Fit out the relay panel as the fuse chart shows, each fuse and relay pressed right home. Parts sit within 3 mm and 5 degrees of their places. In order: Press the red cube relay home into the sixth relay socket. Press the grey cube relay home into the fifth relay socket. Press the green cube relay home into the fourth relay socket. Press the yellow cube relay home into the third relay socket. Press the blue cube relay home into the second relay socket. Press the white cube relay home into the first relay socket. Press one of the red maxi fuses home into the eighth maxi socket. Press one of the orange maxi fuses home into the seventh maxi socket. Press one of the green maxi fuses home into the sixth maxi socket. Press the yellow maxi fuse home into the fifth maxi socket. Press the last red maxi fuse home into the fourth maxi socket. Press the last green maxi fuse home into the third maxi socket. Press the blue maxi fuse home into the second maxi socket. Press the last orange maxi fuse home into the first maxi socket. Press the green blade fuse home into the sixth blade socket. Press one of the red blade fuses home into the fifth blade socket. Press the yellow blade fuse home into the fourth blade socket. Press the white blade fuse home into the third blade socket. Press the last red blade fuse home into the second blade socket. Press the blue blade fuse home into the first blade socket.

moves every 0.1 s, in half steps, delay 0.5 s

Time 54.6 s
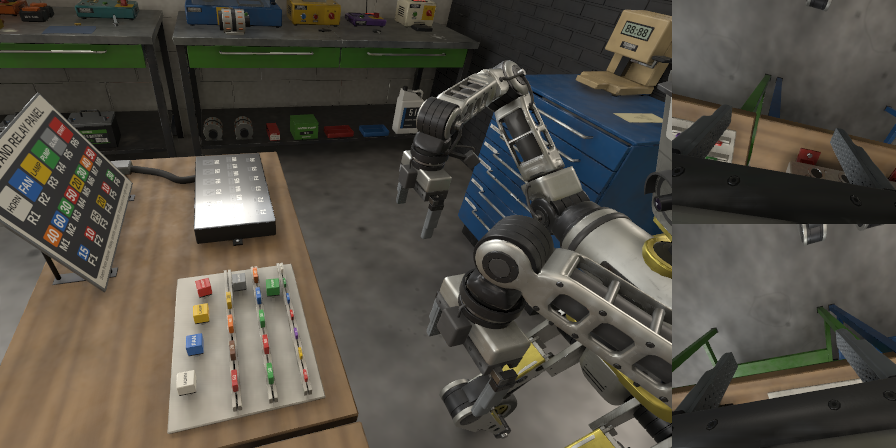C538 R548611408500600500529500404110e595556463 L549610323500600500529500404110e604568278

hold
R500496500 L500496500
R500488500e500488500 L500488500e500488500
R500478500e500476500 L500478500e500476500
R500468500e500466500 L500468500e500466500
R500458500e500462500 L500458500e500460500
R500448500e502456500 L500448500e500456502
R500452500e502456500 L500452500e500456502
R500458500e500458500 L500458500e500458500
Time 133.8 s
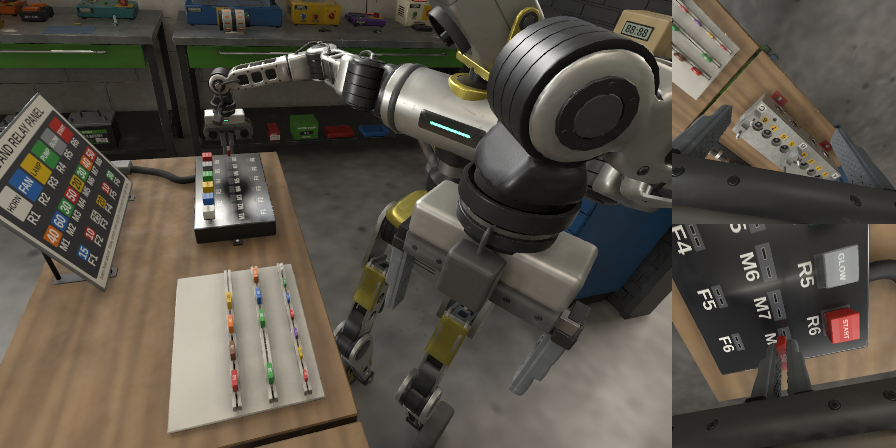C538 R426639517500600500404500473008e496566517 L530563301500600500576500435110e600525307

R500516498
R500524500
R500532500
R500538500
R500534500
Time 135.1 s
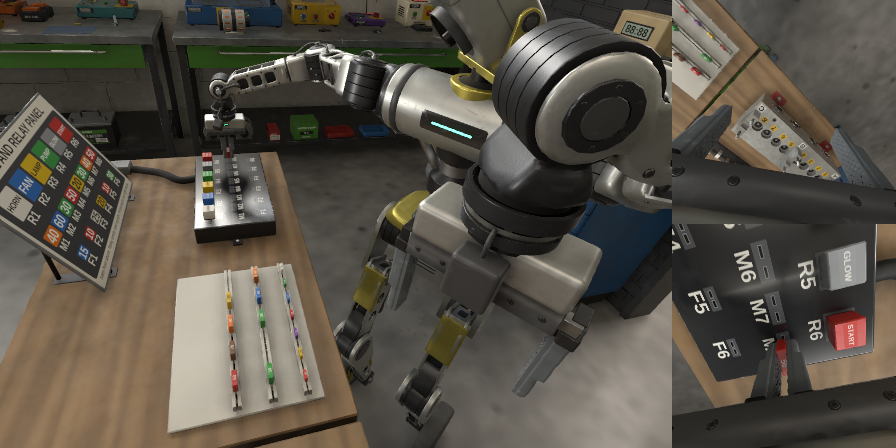C538 R426643517500600500404500473008e494567517 L530563301500600500576500435110e600525307

R500518500
R500524500
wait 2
R500518500
R500512500
hold
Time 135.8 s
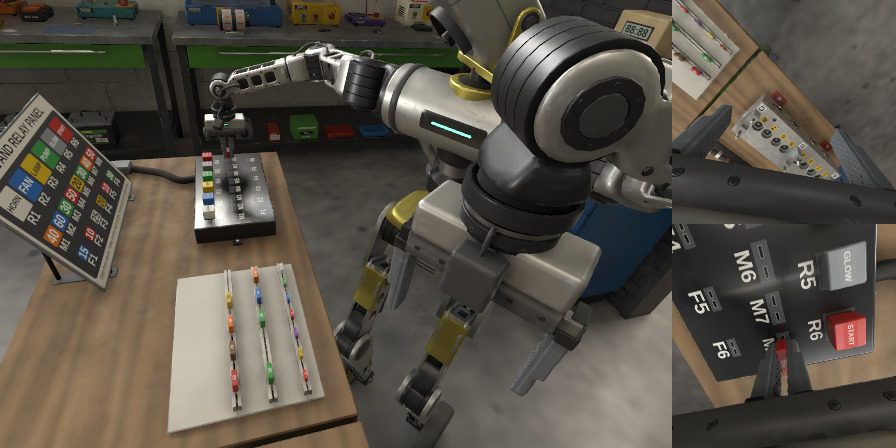C538 R426643517500600500404500473008e494567517 L530563301500600500576500435110e600525307

hold
hold
R500514500
R500522500
R500530500
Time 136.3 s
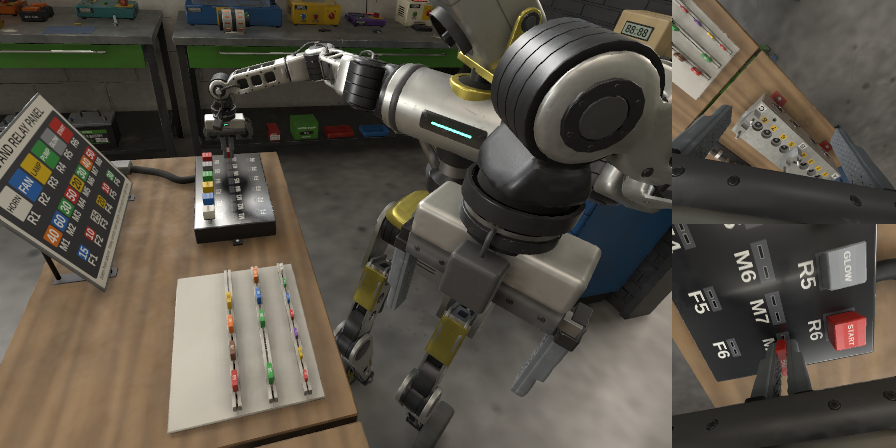C538 R426643517500600500404500473008e494566517 L530563301500600500576500435110e600525307

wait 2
R500522500e502512500
R500514500
R500512500
hold
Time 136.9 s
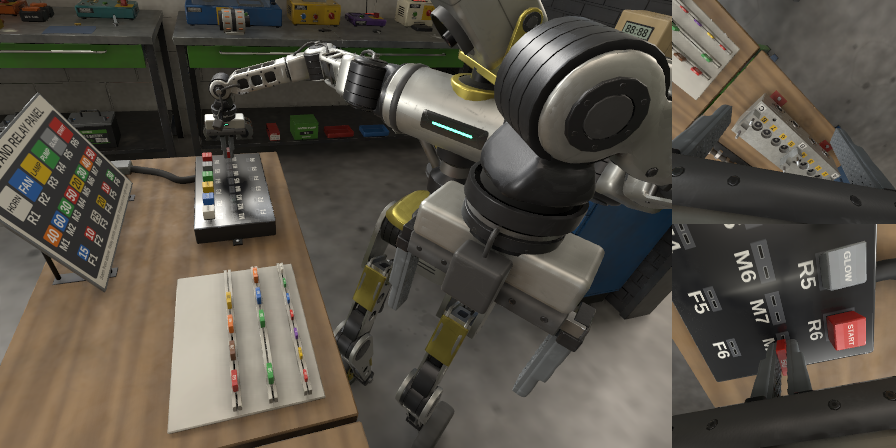C538 R426643517499600500404500473008e494566517 L531563301500600500576500435110e600525307

R500510500
hold
hold
R500504500
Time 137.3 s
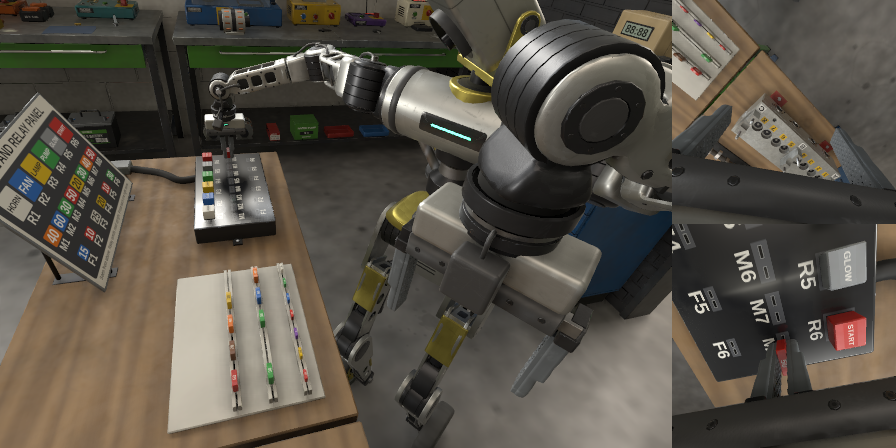C538 R426643517500600500404500473008e494567517 L530563301500600500576500435110e600525307

R500498500
R500496500
R500496498
R498498498
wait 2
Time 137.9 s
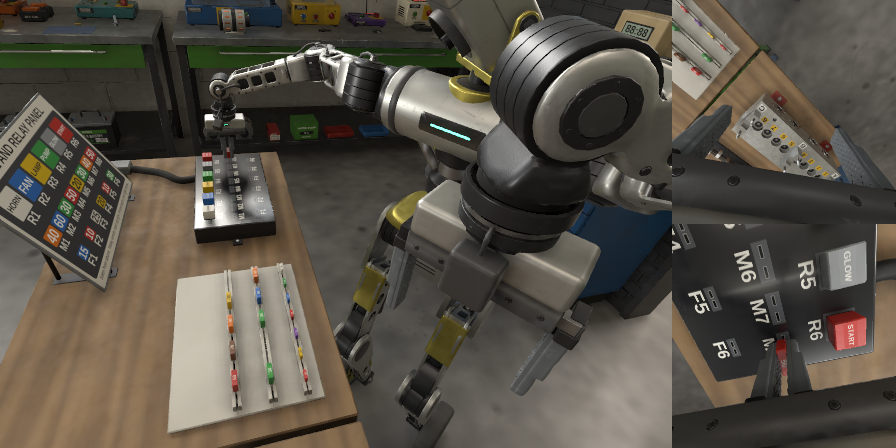C538 R426643517500600500404500473008e495567517 L530563301500600500576500435110e600525307

hold
R498502502
R498504502
R500508500
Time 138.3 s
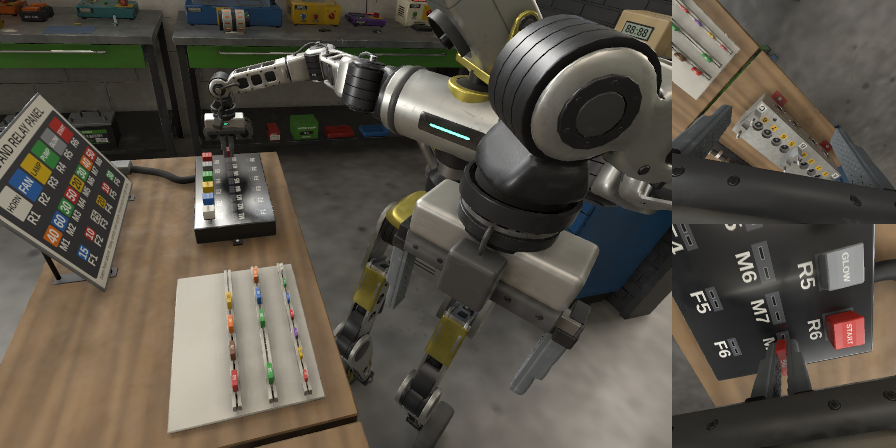C538 R426642517500600500404500473008e495567517 L530563301500600500576500435110e600525307

R500508500
R500508500
R500510500
R500510502
hold
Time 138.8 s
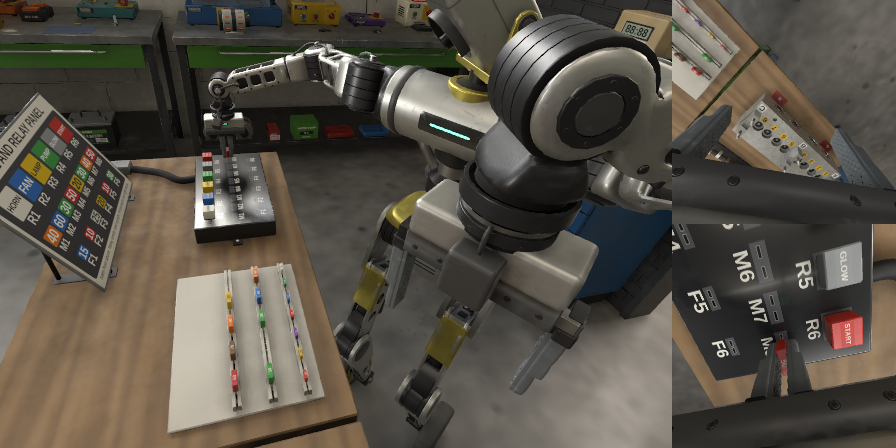C538 R425642517500600500404500473008e494567517 L530563301500600500576500435110e600525307

hold
hold
R500504502500500500510
R500502502500500500508
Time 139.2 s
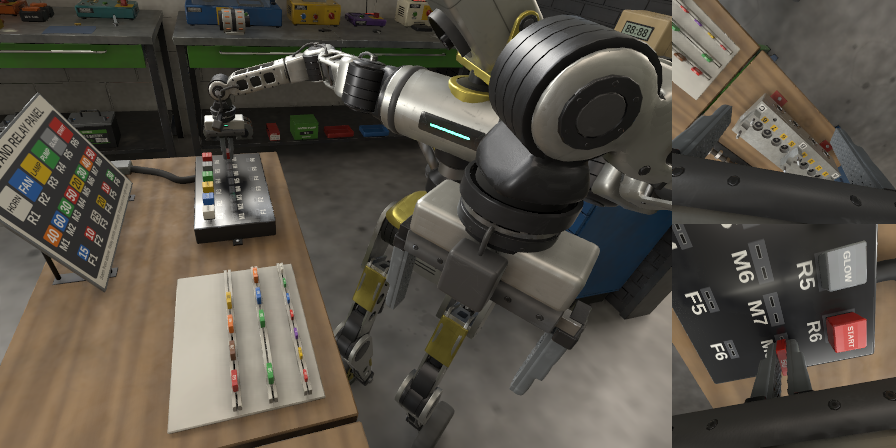C538 R425643517500600500404500473008e494567517 L530563301500600500576500435110e600525307

hold
R500498498
hold
R500496500
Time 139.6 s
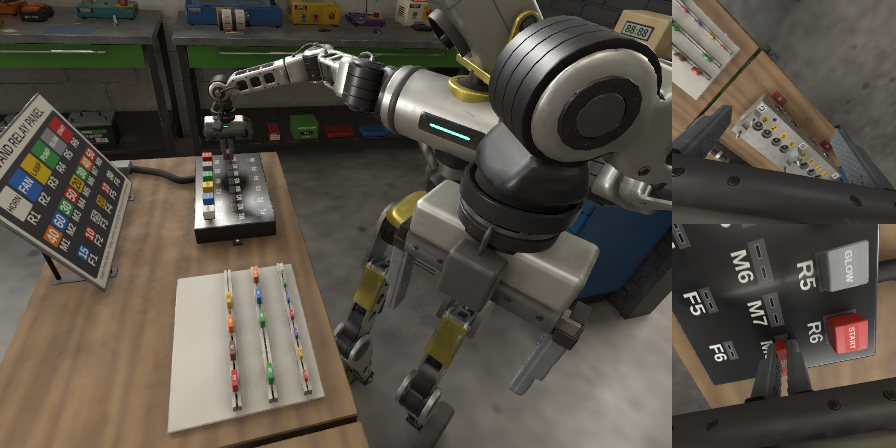C538 R425644517500600500404500473009e494567517 L530563301500600500576500435110e600525307

R500492502
R500488500
R500490500
hold
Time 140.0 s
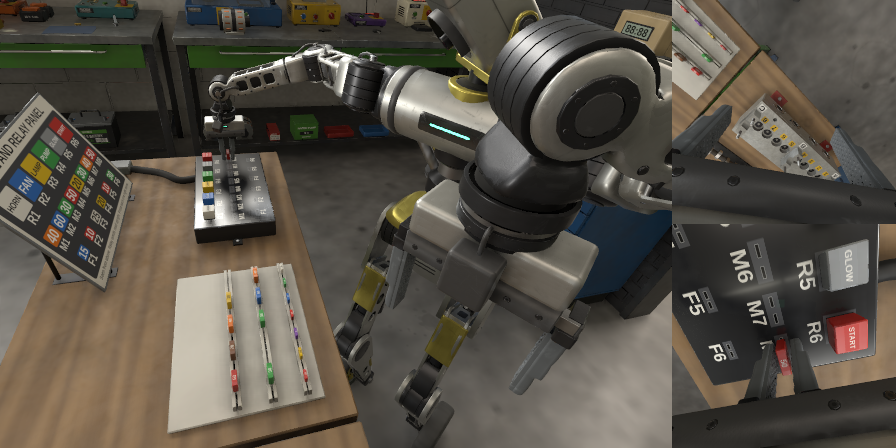C538 R425644517500600500404500473016e494567517 L530563301500600500576500435110e600525307

hold
R500500500500500500484
hold
hold
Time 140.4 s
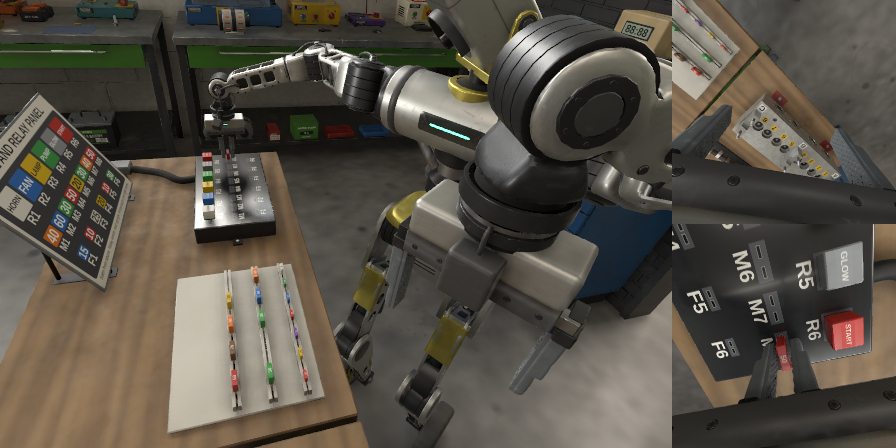C538 R425642517500600500404500473016e494566517 L530563301500600500576500435110e600525307

hold
hold
hold
R500508500
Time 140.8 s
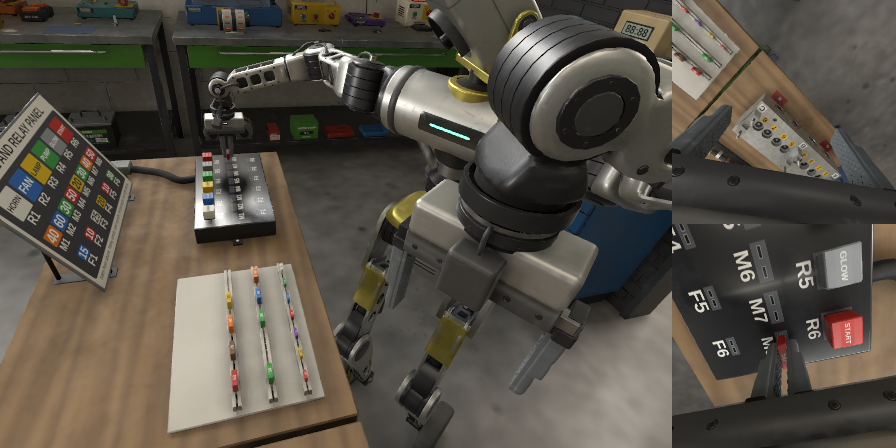C538 R425642517500600500404500473008e494566517 L530563301500600500576500435110e600525307

R500514500
R500520500
R500524500500500498500e499512496
R500524500
R500516500
R500510500
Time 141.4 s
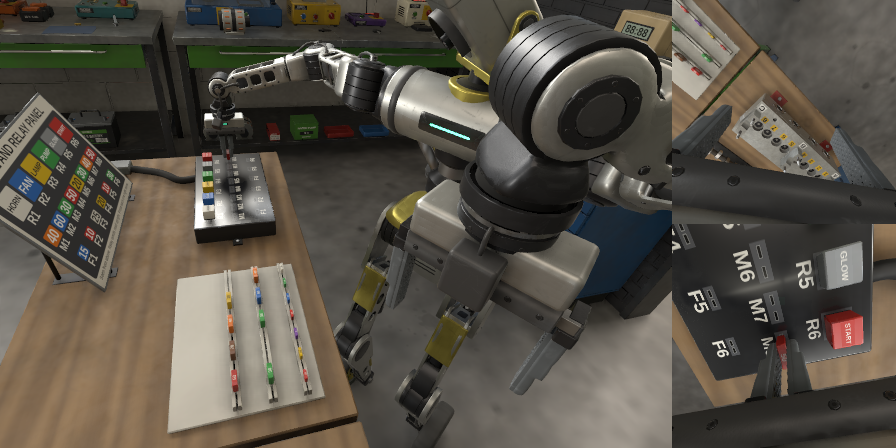C538 R425642517500600500404500473008e494566517 L530563301500600500576500435110e600525307

R500506500
R500504500
hold
hold
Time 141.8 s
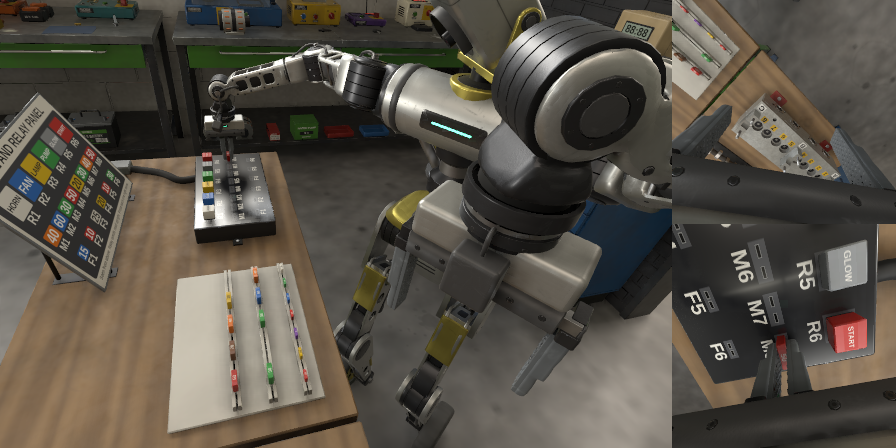C538 R425644517500600500404500473008e493567516 L530563301500600500576500435110e600525307

R500502500500500500514
hold
hold
R500500500
R500498500
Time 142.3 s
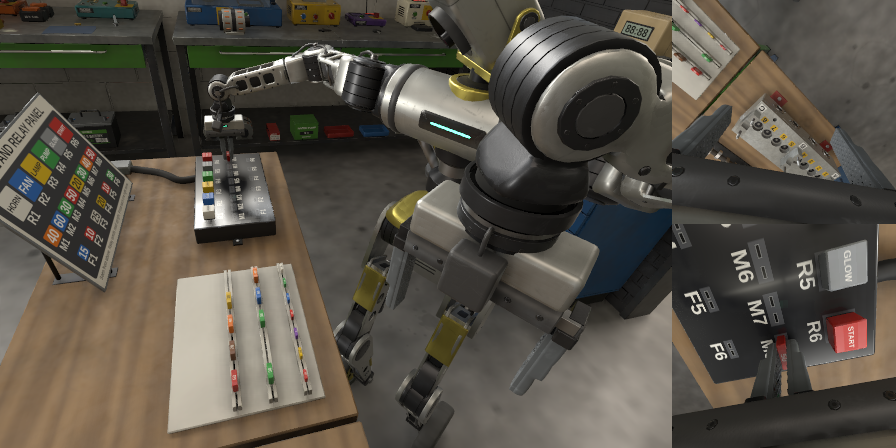C538 R425644517501600500404501473008e494567516 L530563301500600500576500435110e600525307

R500494500
R500484500
R501474494
R511468465
R524470433e523492509
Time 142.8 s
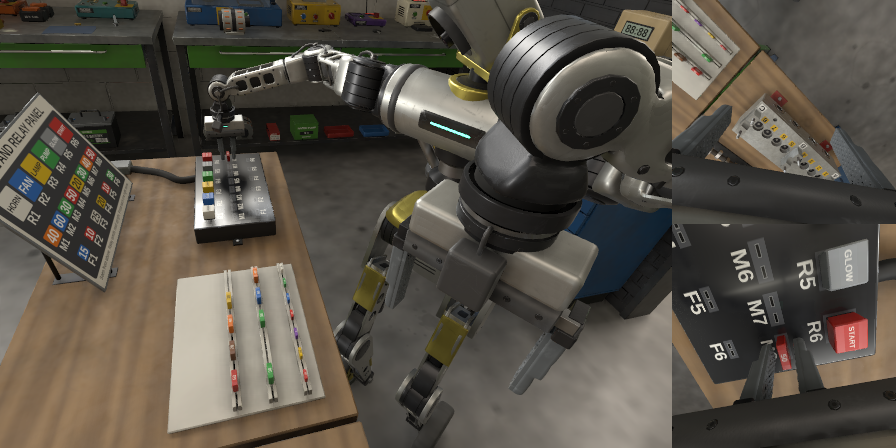C538 R425644517501600500404501473022e494567516 L530563301500600500576500435110e600525307

R534480404e519500507
R538490388e512500504
R539498380e498496500
R541502379e484496496
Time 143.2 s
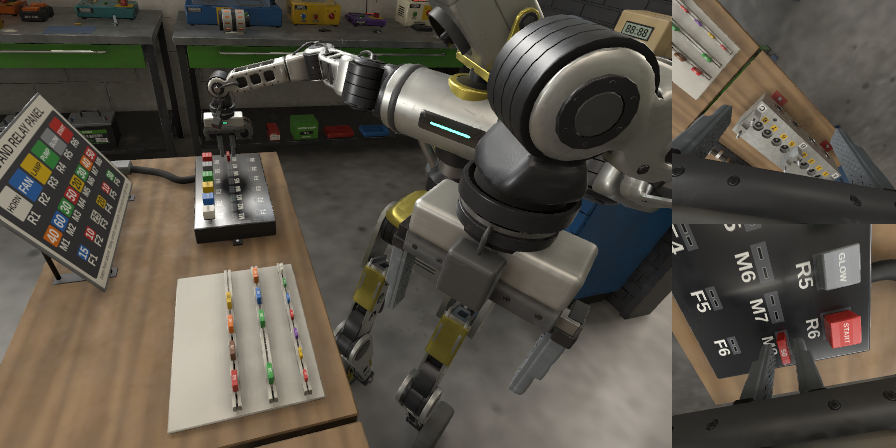C538 R425640516501600500404501473022e494566517 L530563301500600500576500435110e600525307

R541500379e473496492
R539500378e463500489
R539500378e447502478
R539500378e435496473
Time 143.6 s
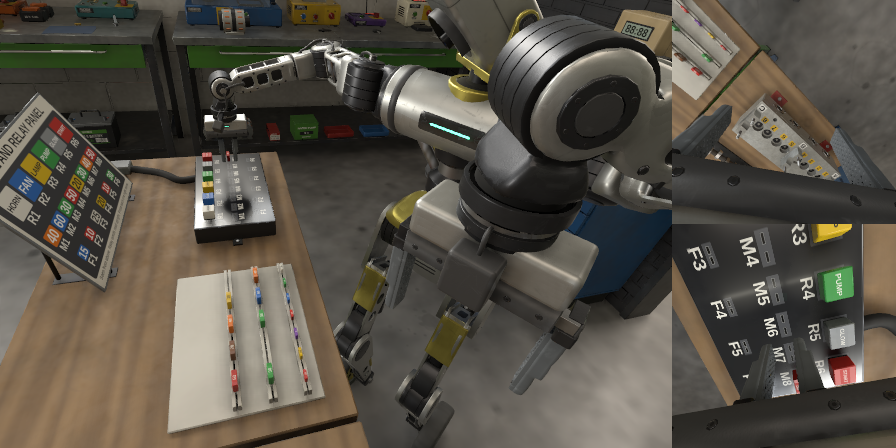C538 R432636496500600501404500473022e499565519 L530563301500600500576500435110e600525307

R541500379e423492461
R541500379e413490447
R539500378
R539500380
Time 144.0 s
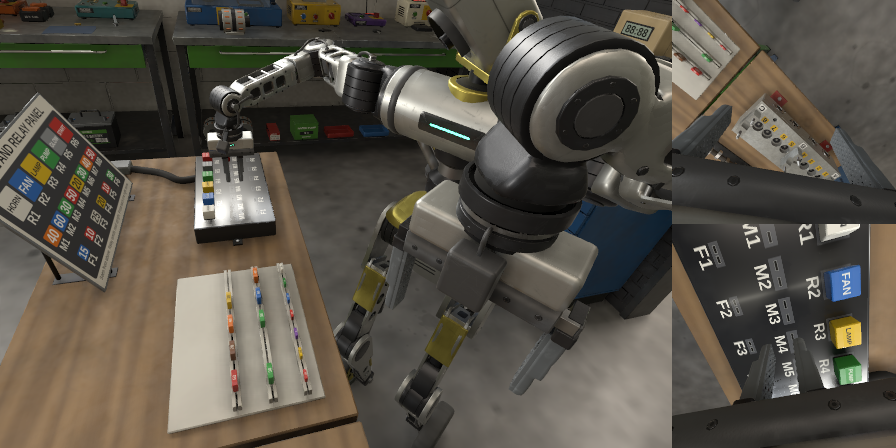C538 R441636470500600501404501473022e493564517 L530563301500600500576500435110e600525307

R541500381498502500500
R541504383
R538508392
R531514407e452484384
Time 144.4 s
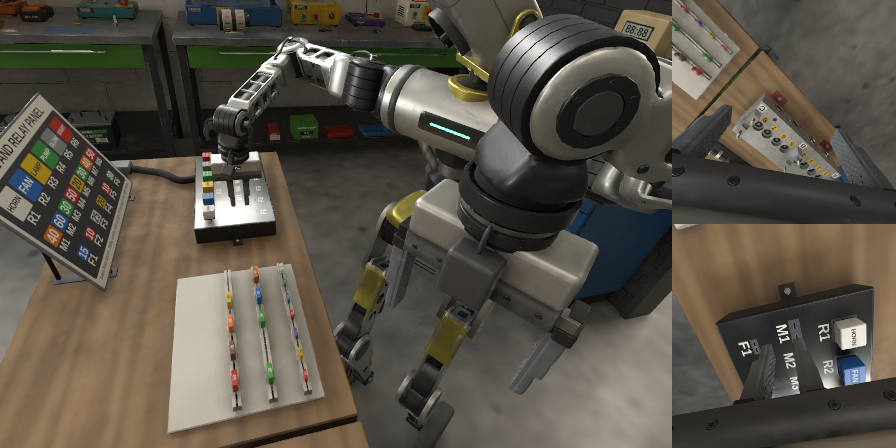C538 R449636446500600501404501473022e475563507 L530563301500600500576500435110e600525307

R522524430
R515532452
R508528473
R501520490
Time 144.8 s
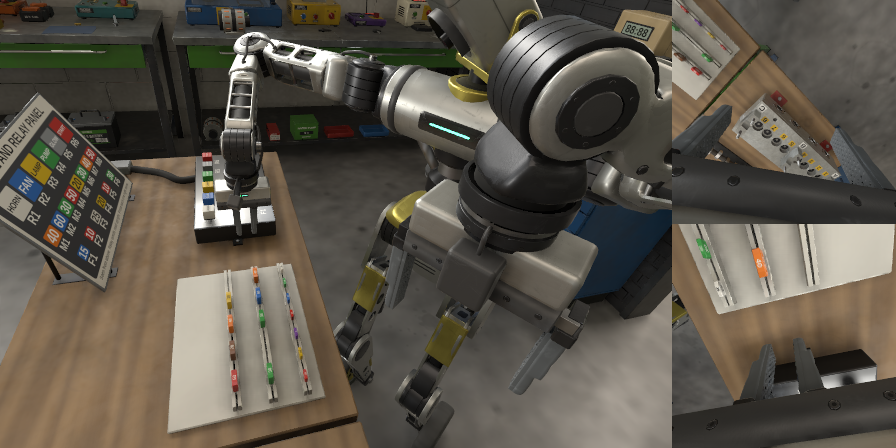C538 R458636419500600501404501473022e454557483 L530563301500600500576500435110e600525307

R500510498
hold
R498500500
hold
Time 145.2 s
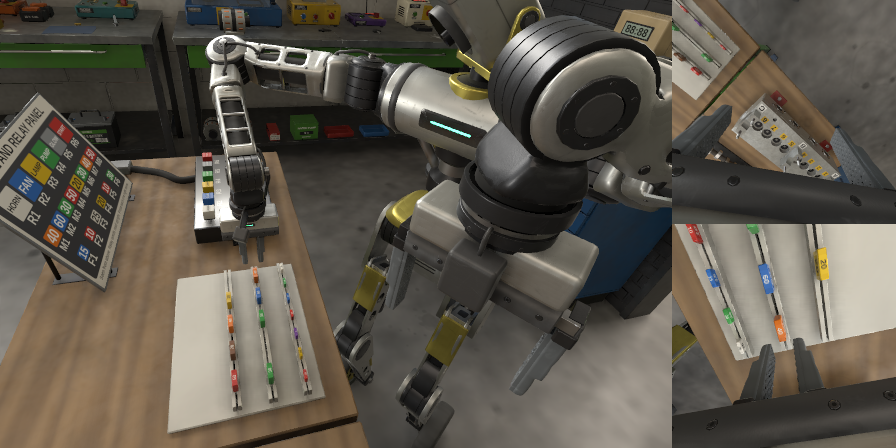C538 R465640401501600501404501474022e446556462 L530563301500600500576500435110e600524307

hold
hold
R502512500
R506524501500498500500
R504530501
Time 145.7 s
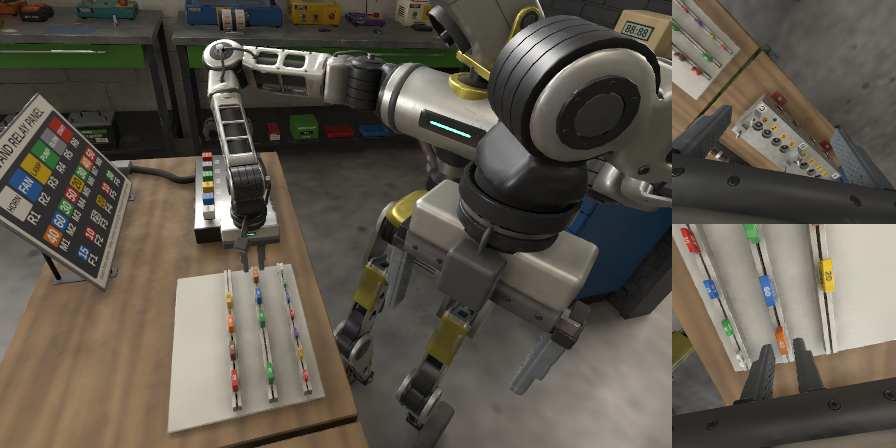C538 R465644398501600500404501474022e446557460 L530563301500600500576500435110e600525307

R502528500
R502518500
R500508500
R500504500
hold
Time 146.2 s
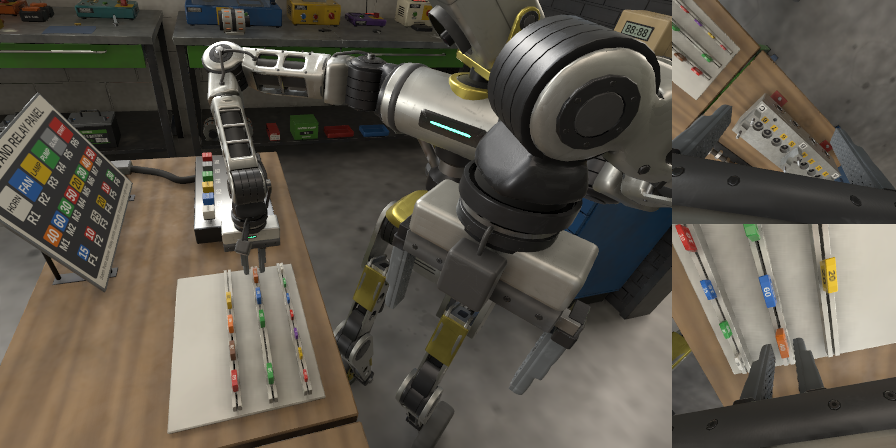C538 R466646398501600500404501473022e446558459 L530563301500600500576500435110e600525307

hold
R500500502500500500478
hold
R500500500
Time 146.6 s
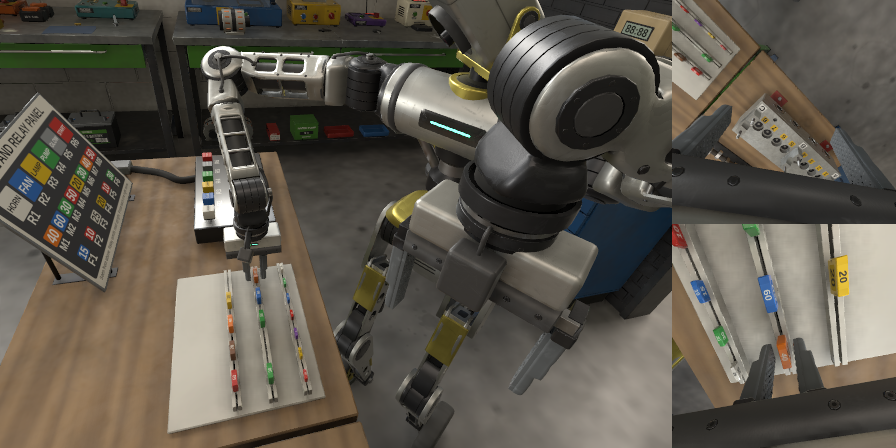C538 R466651398501600500404501473022e446560458 L530563301500600500576500435110e600525307

hold
hold
hold
R500484500
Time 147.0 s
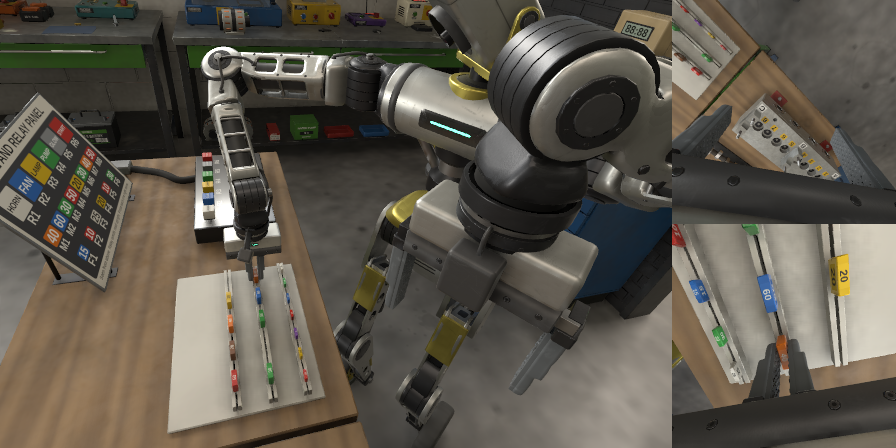C538 R466651399501600500404501473010e446560458 L530563301500600500576500435110e600525307

R497466504
R491444521
R484430544
R472444581
R462468612
R458488625e583524641
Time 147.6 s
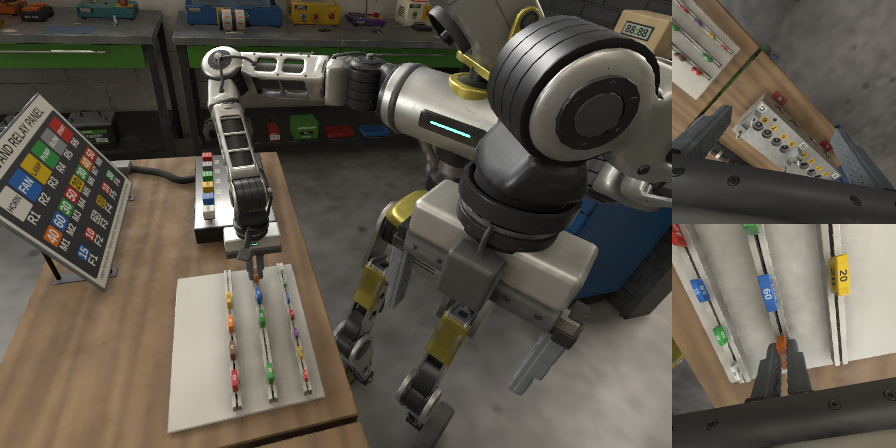C538 R466650399501600500404501473008e446559458 L530563301500600500576500435110e600525307

R456498627e599532627
R456500627e606534608
R456502625e605530586
R456502627e600520567
